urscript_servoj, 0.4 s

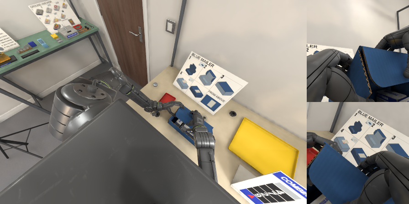R joints -3 11 -39 114 -5 -52 34, 413 33 1014, 17 33 -93, 94 24 26, 62, tips 13 2 104, 18 76 106, 3 77 105, -10 77 103, -23 77 91. L joints 43 45 -110 79 60 59 35, 421 106 987, 19 -90 -39, -74 13 -66, 61, tips 13 -5 104, 18 -78 105, 3 -78 105, -11 -77 102, -23 -69 93. Torso joints 947. Base. Head 42 60. Camera 102 47 1601, 37 33 -87, 67 -75 0
servoj([-0.0469, 0.1994, -0.6887, 1.9973, -0.0901, -0.9044, 0.5946]) # right
rq_move(59) # right
set_thumb([0.013, 0.002, 0.104]) # right
set_index([0.018, 0.076, 0.106]) # right
set_middle([0.003, 0.077, 0.105]) # right
set_ring([-0.010, 0.077, 0.103]) # right
set_little([-0.023, 0.077, 0.091]) # right
servoj([0.7572, 0.7875, -1.9202, 1.3824, 1.0448, 1.0221, 0.6114]) # left
rq_move(63) # left
set_thumb([0.013, -0.005, 0.104]) # left
set_index([0.018, -0.078, 0.105]) # left
set_middle([0.003, -0.078, 0.105]) # left
set_ring([-0.011, -0.077, 0.102]) # left
set_little([-0.023, -0.069, 0.093]) # left
set_torso([0.947])
set_base([0.000, 0.000, 0.0000])
set_head([0.7297, 1.0472])

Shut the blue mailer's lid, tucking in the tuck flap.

servoj([-0.0461, 0.2009, -0.6886, 1.9934, -0.0915, -0.8961, 0.5934]) # right
rq_move(109) # right
set_thumb([0.009, 0.008, 0.104]) # right
set_index([0.018, 0.077, 0.106]) # right
set_middle([0.003, 0.076, 0.105]) # right
set_ring([-0.010, 0.078, 0.102]) # right
set_little([-0.023, 0.078, 0.091]) # right
servoj([0.7573, 0.7876, -1.9227, 1.3828, 1.0441, 1.0172, 0.6110]) # left
rq_move(45) # left
set_thumb([0.013, -0.001, 0.104]) # left
set_index([0.018, -0.081, 0.105]) # left
set_middle([0.003, -0.081, 0.105]) # left
set_ring([-0.011, -0.080, 0.102]) # left
set_little([-0.022, -0.072, 0.093]) # left
set_head([0.7276, 1.0473])
